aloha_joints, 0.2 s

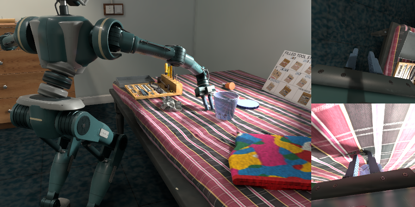R joints 63 54 -90 45 68 -83 -49, 412 -614 15, -36 -38 -85, 73 -68 0, 25. L joints 56 68 -58 118 65 -82 85, 459 314 182, 34 0 -94, 60 -77 22, 28. Torso joints 200. Base. Camera -1064 -846 575, 88 33 -34, 35 -94 0
[0.976, 1.195, -1.007, 2.053, 1.136, -1.423, 1.487, 0.26, 1.101, 0.946, -1.574, 0.789, 1.194, -1.445, -0.855, 0.23, 0.200, 0.000, 0.000, 0.000]

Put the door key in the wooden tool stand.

[0.977, 1.195, -1.008, 2.053, 1.136, -1.423, 1.487, 0.26, 1.099, 0.942, -1.574, 0.784, 1.195, -1.443, -0.856, 0.02, 0.200, 0.000, 0.000, 0.000]
